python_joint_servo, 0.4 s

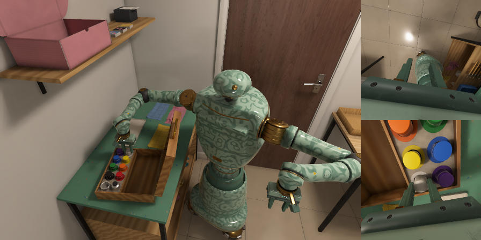R joints 64 80 -56 107 -132 108 -40, 439 -449 859, -1 -1 -100, 51 -86 0, 31. L joints 120 90 -98 136 137 -119 107, 344 369 947, 0 0 -100, 37 -93 0, 41. Torso joints 238. Base. Camera 944 355 1750, -63 -50 -60, -61 79 -2
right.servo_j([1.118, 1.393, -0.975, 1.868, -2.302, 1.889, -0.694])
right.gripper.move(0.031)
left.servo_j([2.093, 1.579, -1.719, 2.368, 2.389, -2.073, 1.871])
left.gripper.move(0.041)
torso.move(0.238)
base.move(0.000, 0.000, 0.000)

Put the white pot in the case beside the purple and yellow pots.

right.servo_j([1.115, 1.396, -0.975, 1.873, -2.300, 1.886, -0.690])
right.gripper.move(0.041)
